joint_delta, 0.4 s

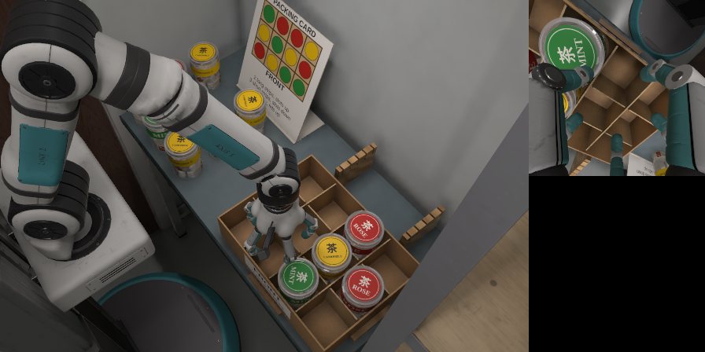R joints 32 15 131 0 34 -103, 393 -205 191, 0 -1 -100, 30 95 -1, 99, tips 0 -57 147, 55 -18 147, 34 46 147, -34 46 146, -54 -18 146. Torso joints 799. Base. Camera 121 -552 1155, 30 43 -85, 80 -60 -2

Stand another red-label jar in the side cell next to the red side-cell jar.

R356470547510485669501t500500500i500500500m500500500r500501500l499500500 B500500500
